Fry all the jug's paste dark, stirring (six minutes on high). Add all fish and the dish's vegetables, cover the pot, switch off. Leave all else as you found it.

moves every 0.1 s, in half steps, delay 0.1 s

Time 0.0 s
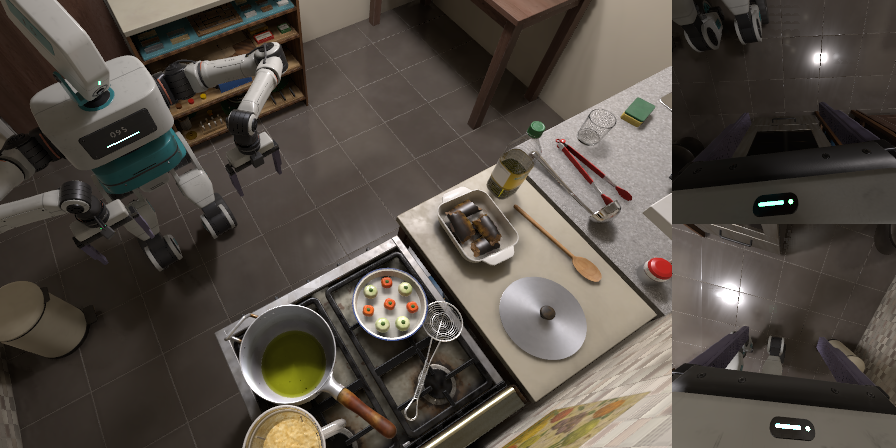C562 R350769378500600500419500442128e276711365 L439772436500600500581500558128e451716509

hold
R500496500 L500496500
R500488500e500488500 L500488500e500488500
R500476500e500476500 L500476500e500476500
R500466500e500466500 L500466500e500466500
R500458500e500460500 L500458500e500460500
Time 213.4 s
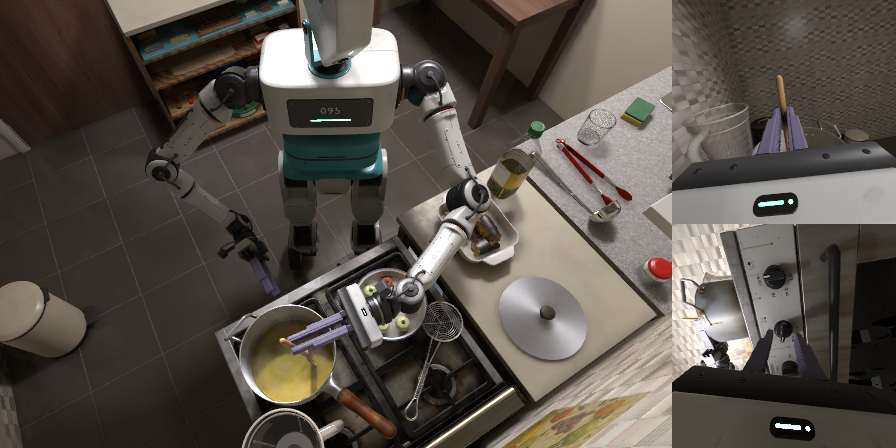C562 R451797353550500413525596515040e378735426 L475714294408498461461500592011e578717383

L451498450500492500500
L438500466500492500500
L431500489
L432500513500496500500
L446500538
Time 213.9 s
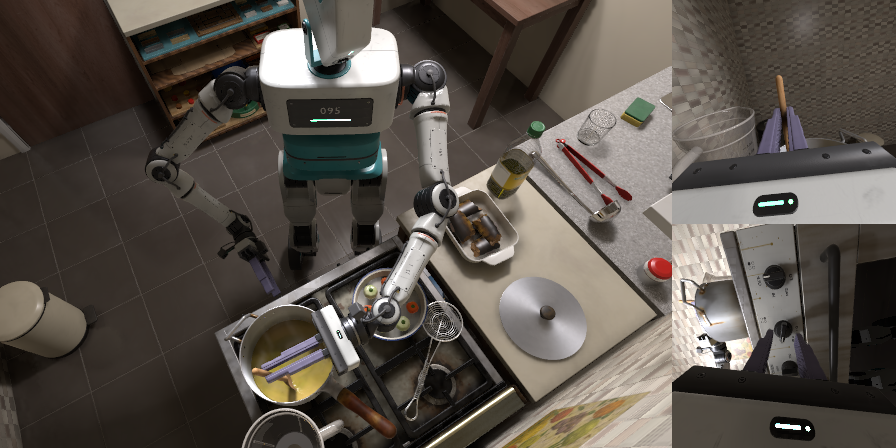C562 R451797353550500413525596515040e378735426 L461714283410498456456500590011e557713379

L461500558500502500500
L487500568500506500500
L511500569500508500500
L538502556500510500500
L557500536500512500500
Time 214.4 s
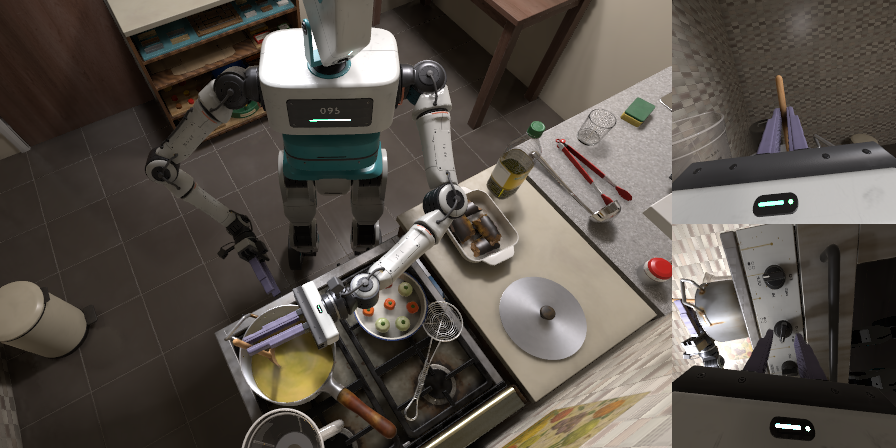C562 R451797353550500413526596515040e378735426 L454714297410498457457500590011e566717381

L561498499
L552498467500502500500
L520500445500494500500
L485500442500488500500
L456500469500488500500
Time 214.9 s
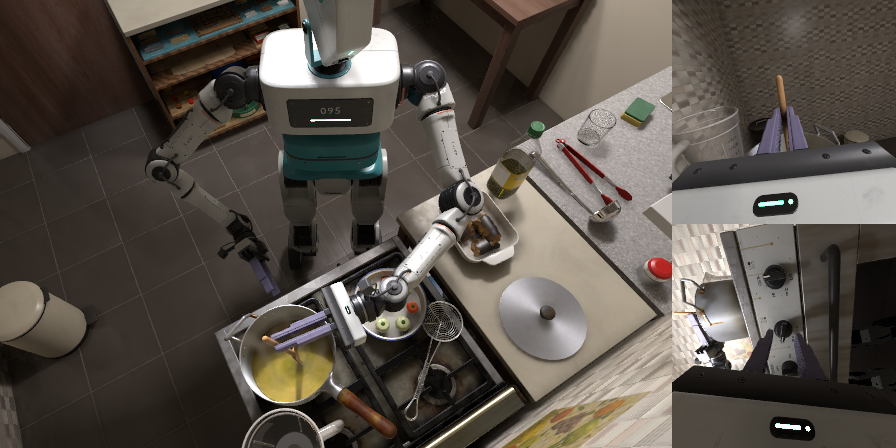C562 R451797353550500413525596515040e378735426 L466714297408499461461500592011e573717382

L448498507
L470498542500504500500
L501500561500512500500
L538502545500510500500e558502513
L557500523500508500500e555498514
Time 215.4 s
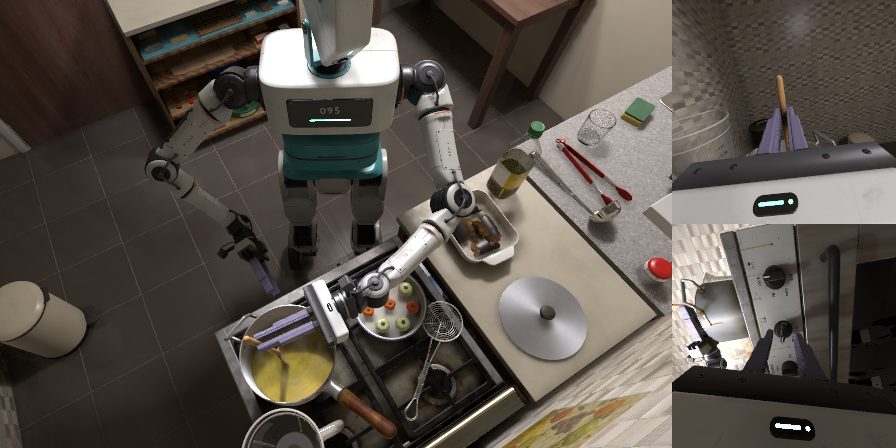C562 R451797353550500413526596515040e378735426 L458714299409499459459500591011e571717382

L542498508e533500509
Le509502504
hold
hold
hold
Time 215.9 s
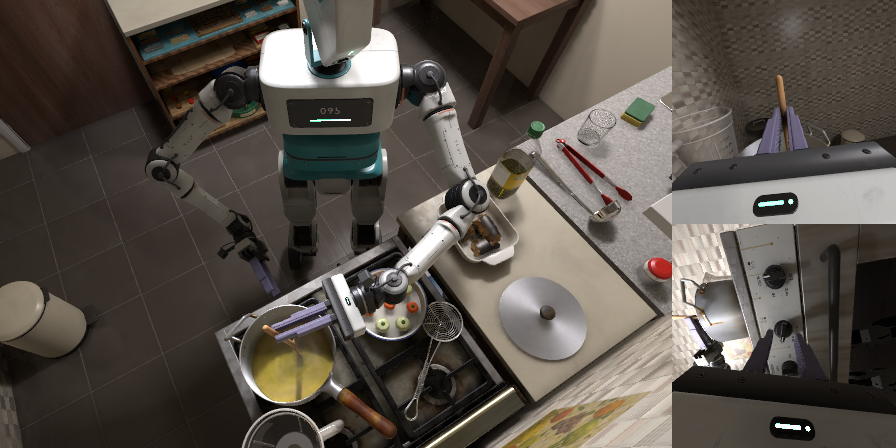C562 R451797353550500413525596515040e378735426 L466714302407499462462500593011e578717384

L521500474499498502500
L534500447500496500500
L521502433500494500500
L494498429500490500500
L465498438500490500500
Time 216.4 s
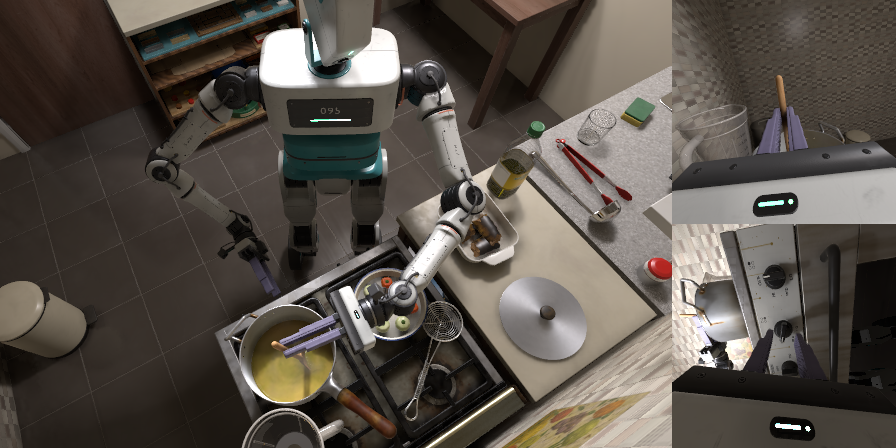C562 R451797353550500413525596515040e378735426 L471714294408498460460500592011e574717382

L445500454500492500500
L433500479500494500500
L430500502
L437500528
L446500547
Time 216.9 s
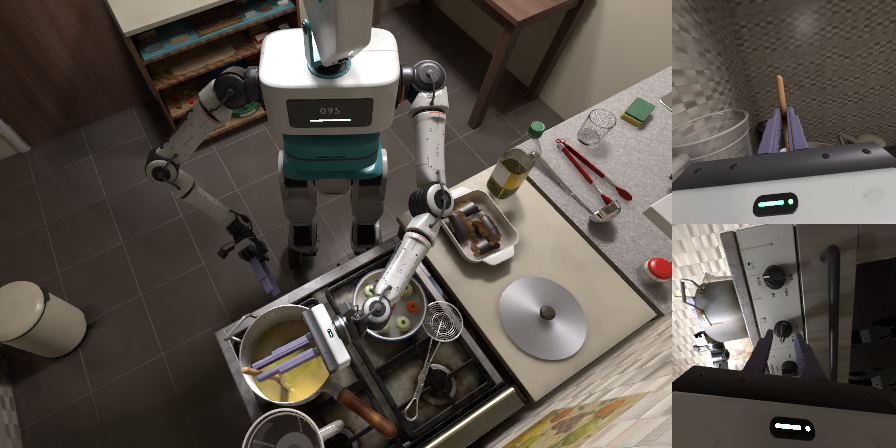C562 R451797353550500413525596515040e378735426 L457714283411498455455500589011e554713379

L468500563500504500500
L487498570500508500500
L510500571500508500500
L529500568500508500500
L549500554500508500500e576498514
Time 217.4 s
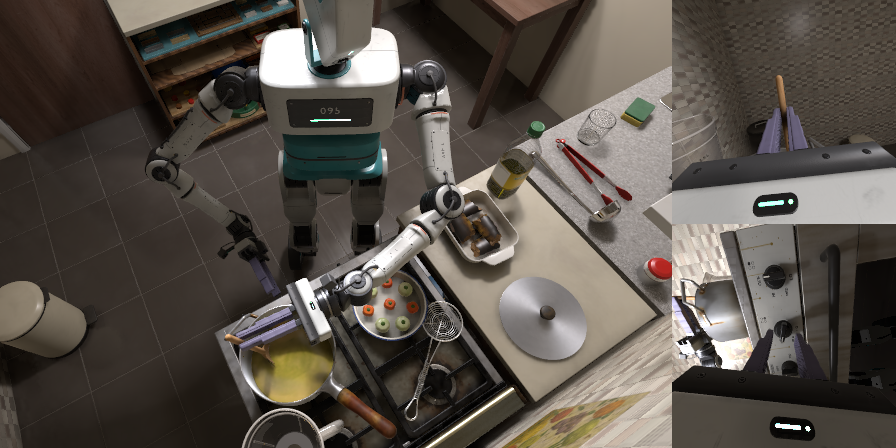C562 R451797353550500413525596515040e378735426 L450714300409498458458500591011e565717381

L561500536500508500500
L568498513
L568498491
L561498466
L551500449
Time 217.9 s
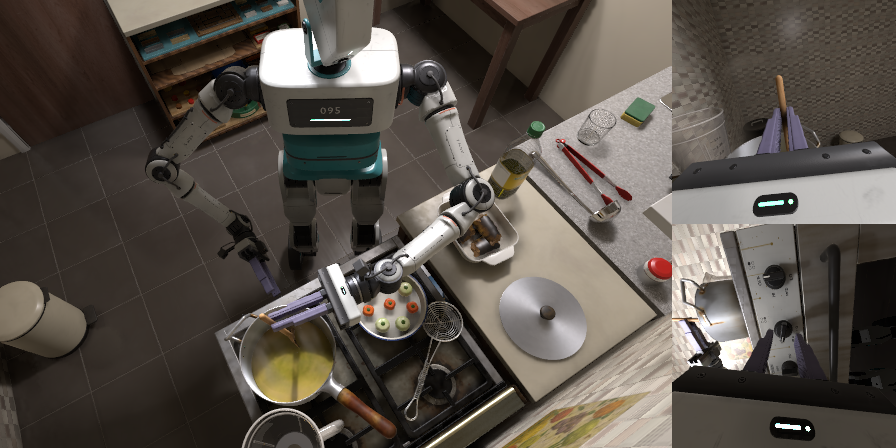C562 R451797353550500413525596515040e378735426 L466714307408498462462500592011e582717385

L528500436498496499500
L508498428498492499500
L480500432500492500500
L459500440500492500500
L441500463500492500500
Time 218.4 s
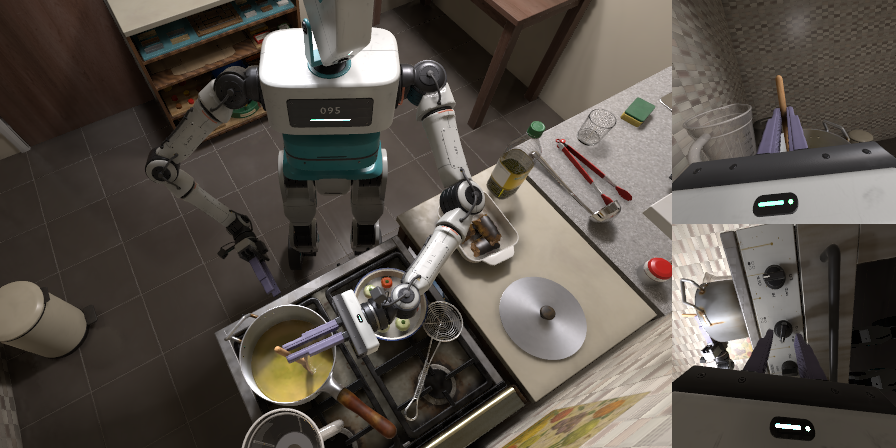C562 R451797353550500413525596515040e378735426 L471714290409498459459500591011e572716382

L434500488500492500500
L439498518
L452500543500500500500
L484500560500506500500
L512500565500510500500
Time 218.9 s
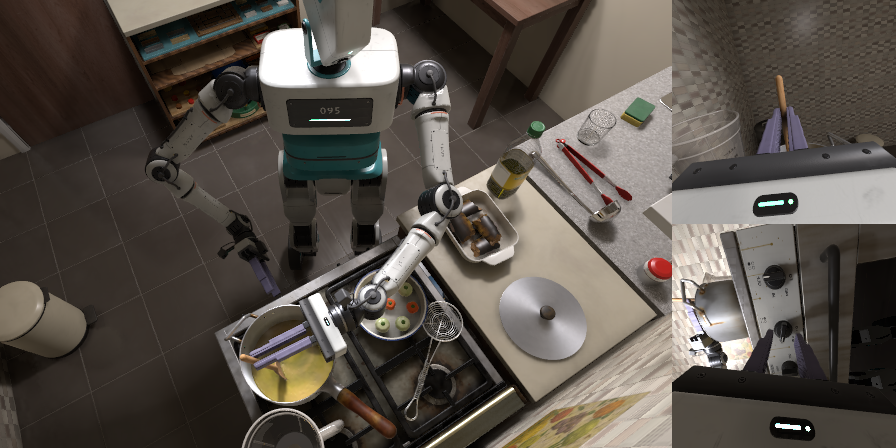C562 R451797353550500413526596515040e378735426 L456714290411498455455500589011e562716380

L542500541500512500500
L555500507
L541500469500500500500
L512500444500492500500
L471498454500490500500
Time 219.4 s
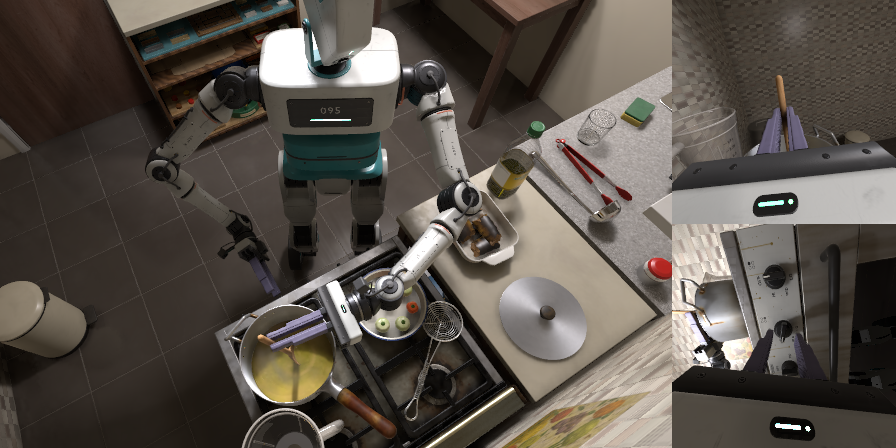C562 R451797353550500413525596515040e378735426 L465714296408498460460500592011e572717382

L445500480500490500500
L446500521500496500500e484496496
L466500553500504500500
L500500565500510500500
L528500563500510500500
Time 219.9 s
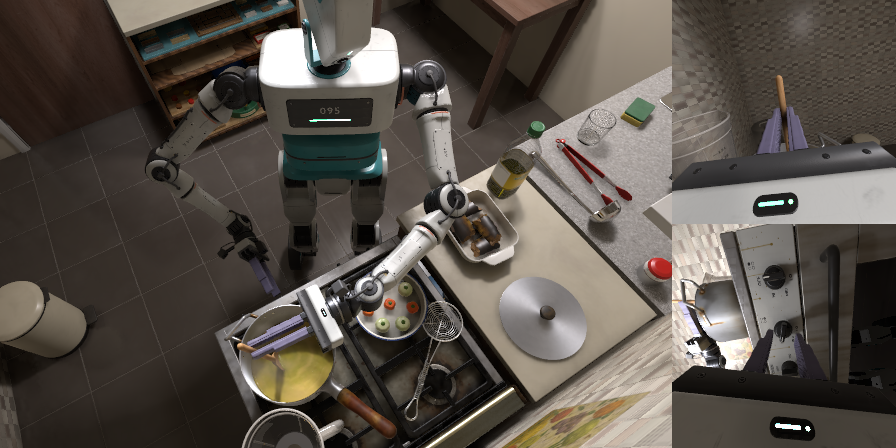C562 R451797353550500413526596515040e378735426 L455714294410498456456500590011e566716381

L554500543500508500500
L566500518500506500500
L566498486
L559500461500500500500
L541500441500496500500
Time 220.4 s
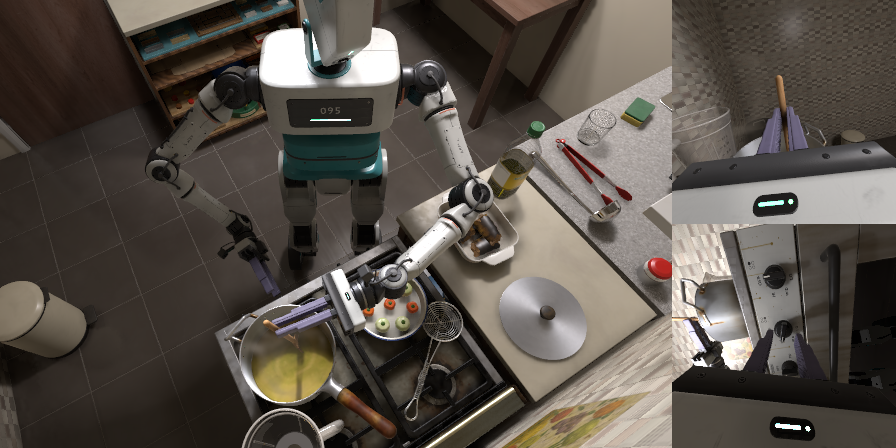C562 R451797353550500413525596515040e378735426 L468714303408498462462500592011e581717385

L520498430500494500500
L493500428500494500500
L471500432500492500500
L450500447500492500500
L440500463500492500500
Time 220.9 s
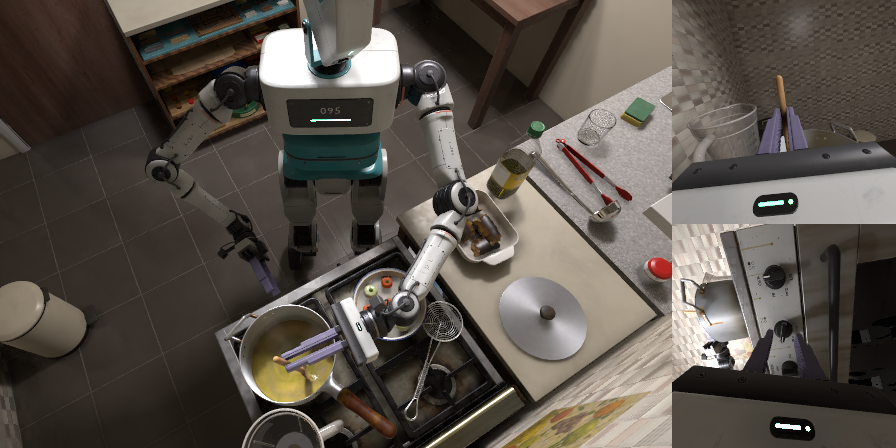C562 R451797353550500413525596515040e378735426 L471714286409498458458500591011e568715380

L431498485
L431498506500496500500
L438500531
L450502549500500500500
L468500563500504500500
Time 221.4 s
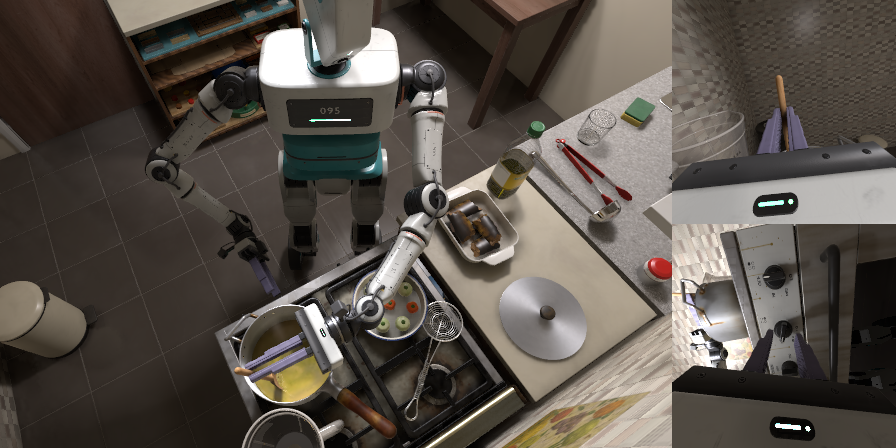C562 R451797353550500413526596515040e378735426 L453714284411498454454500589011e553713379

L487500570500506500500
L510498571500508500500
L531500567500508500500
L551500551500508500500
L557500534500508500500e566496514
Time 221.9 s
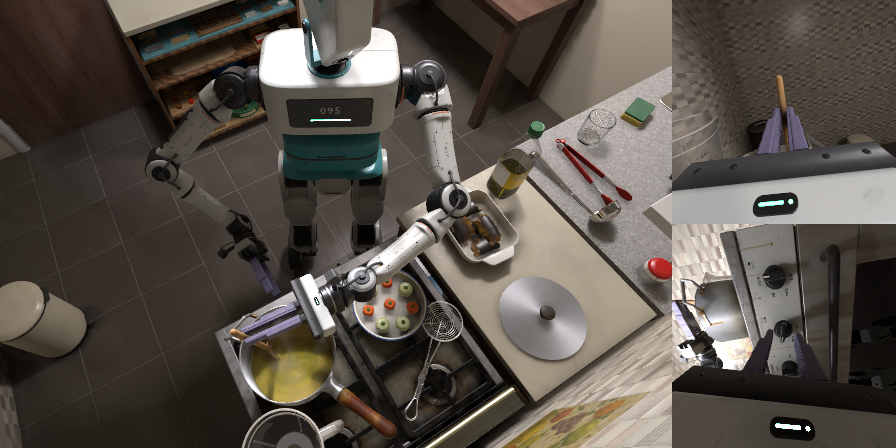C562 R451797353550500413525596515040e378735426 L451714300409498458458500591011e569717381

L538498518e537498509
Le510500502
hold
hold
hold
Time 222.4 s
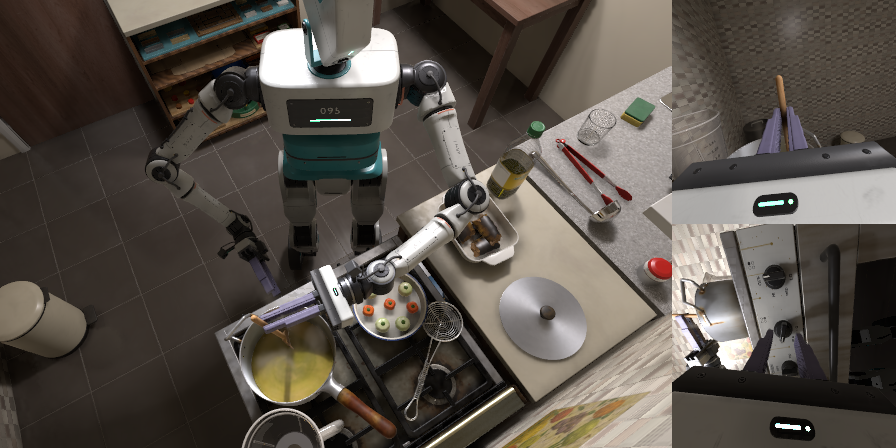C562 R451797353550500413526596515040e378735426 L460714307408499461461500592011e578717384

hold
hold
L529500488500502500500
L555500475
L555500455500500500500
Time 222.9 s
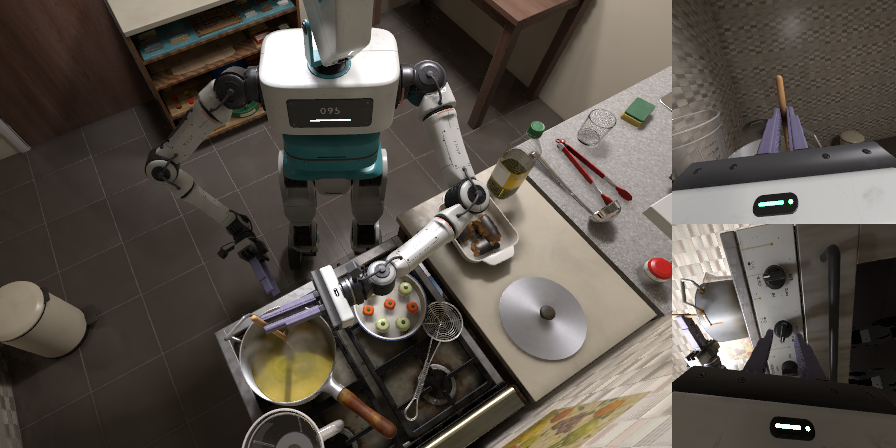C562 R451797353550500413526596515040e378735426 L462714306408499462462500592011e579717384

L534500438500496500500
L499500433500492500500
L474500436500490500500
L451500461500490500500
L439500490500490500500
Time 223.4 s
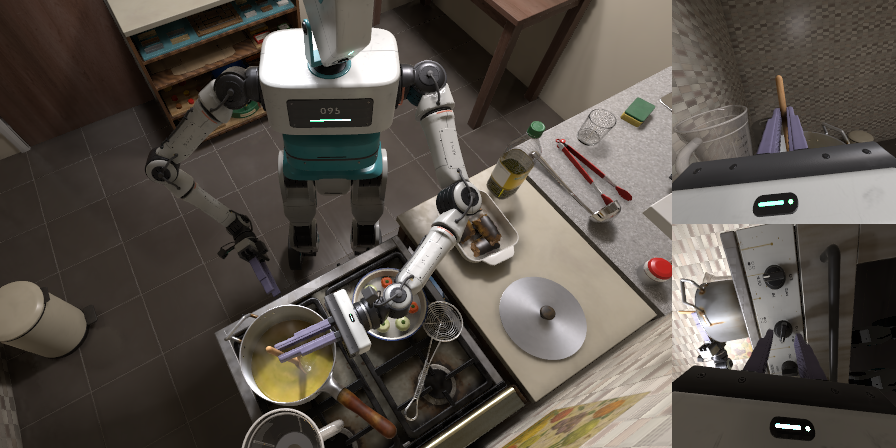C562 R451797353550500413525596515040e378735426 L469714292409498459459500591011e570716381

L450500527500496500500
L476500553500506500500
L516500550500512500500
L545500533500512500500
L549500492500504500500
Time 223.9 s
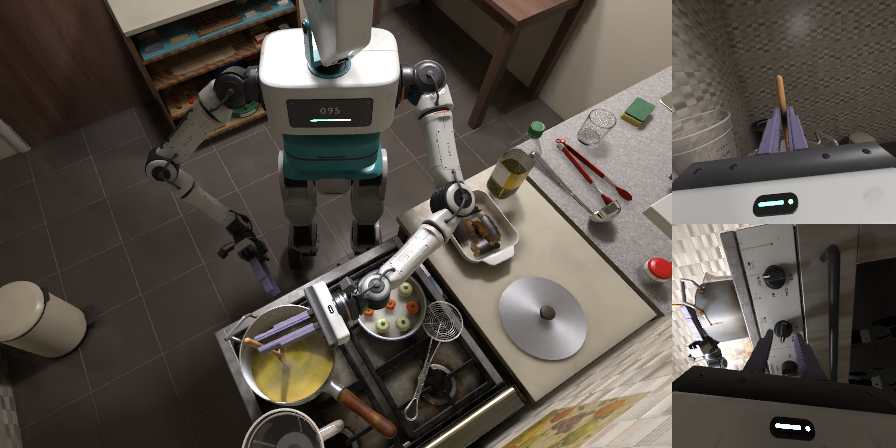C562 R451797353550500413525596515040e378735426 L459714297409498459459500591011e570717381

L534500453500496500500
L499500439500492500500
L463500446500490500500
L441500474500492500500
L435498506
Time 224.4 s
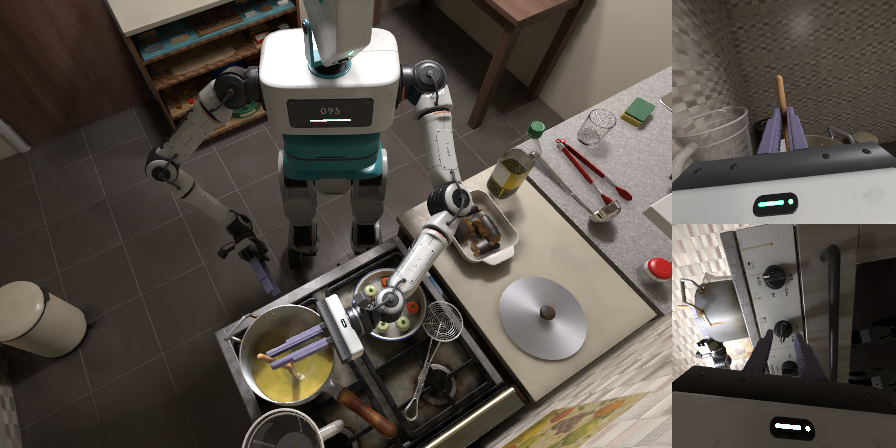C562 R451797353550500413525596515040e378735426 L465714289409498458458500591011e565715380

L446498538
L463500560500504500500
L491500570500508500500e549504507
L517500570500510500500e565500509
L541500558500508500500
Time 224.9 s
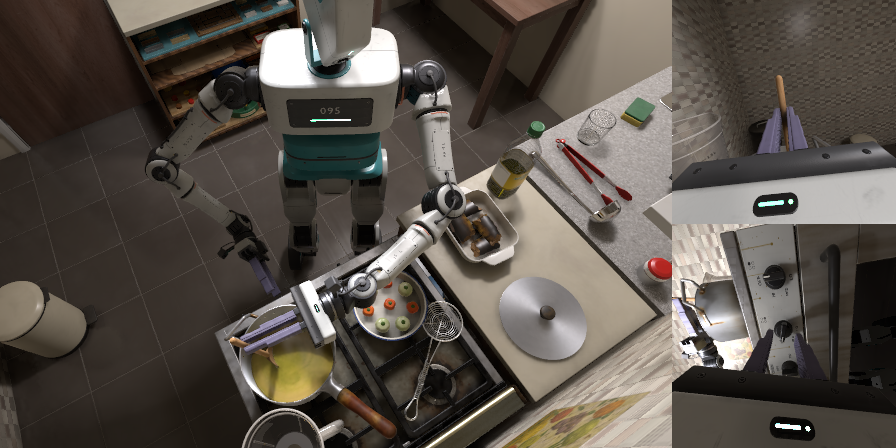C562 R451797353550500413525596515040e378735426 L452714298410498457457500590011e565716381

L556502542500508500500
L566500518
L569500494
L564498470
L553500450
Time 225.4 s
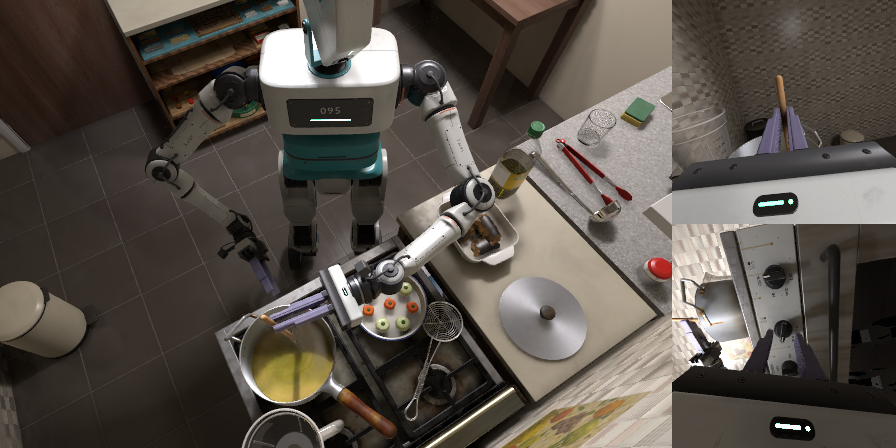C562 R451797353550500413525596515040e378735426 L467714306408498462462500592011e582717385

L534500438500496500500
L513500430500494500500
L491500427500492500500
L471498432500492500500
L452500448500492500500
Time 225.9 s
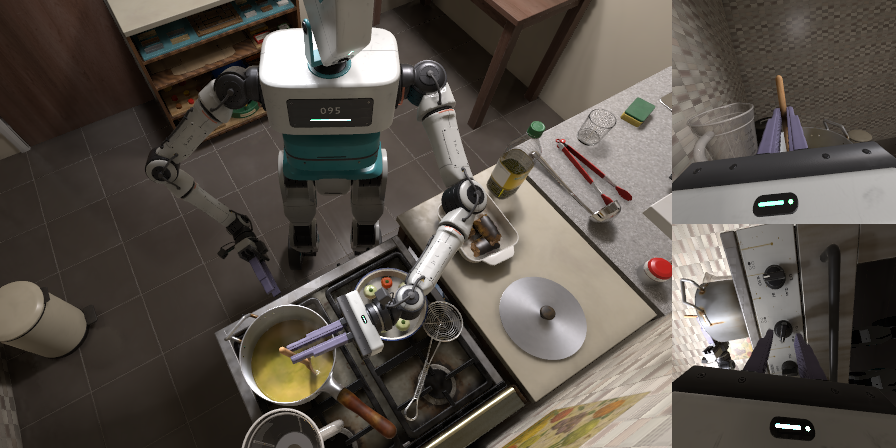C562 R451797353550500413525596515040e378735426 L475714292408498460460500592011e574716382

L440500463500492500500
L431500485
L430500508500496500500
L439498534
L453500552500500500500
